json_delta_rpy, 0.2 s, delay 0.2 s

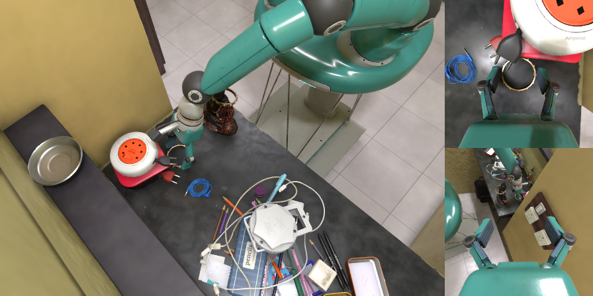R 353 -340 397, 53 68 -51, 84 -39 37, 96. L 654 -37 16, 43 -7 -90, -17 -98 0, 70. Camera 795 331 748, -29 -36 -89, -70 71 -6

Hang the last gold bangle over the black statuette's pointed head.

{"left": {"position": {"x": -14.7, "y": -10.9, "z": 34.2}, "rotation": {"roll": 0.0, "pitch": -0.1, "yaw": -1.0}, "grip": 0.62}}
